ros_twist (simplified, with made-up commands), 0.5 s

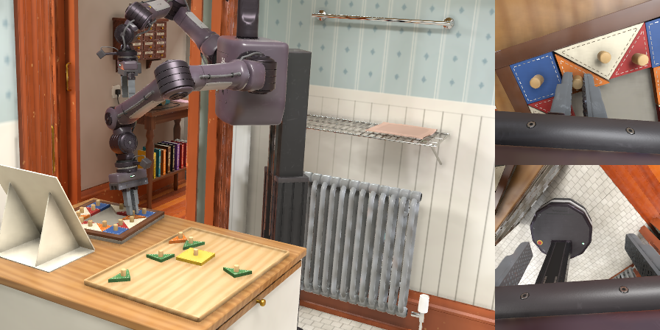R 423 -162 338, -4 3 -100, 10 -99 -4, 110. L 442 184 41, -12 18 -98, 84 53 0, 11. Base. Camera 631 2052 682, -27 -93 -25, -96 27 5

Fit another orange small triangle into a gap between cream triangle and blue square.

right_twist: {linear: {x: 0.000, y: 0.000, z: 0.000}, angular: {x: 0.00, y: 0.00, z: 0.00}}
right_gripper: {position: 0.110}
left_twist: {linear: {x: -0.006, y: 0.001, z: -0.007}, angular: {x: 0.00, y: 0.00, z: 0.00}}
left_gripper: {position: 0.024}
cmd_vel: {linear: {x: 0.000, y: 0.000}, angular: {z: 0.000}}
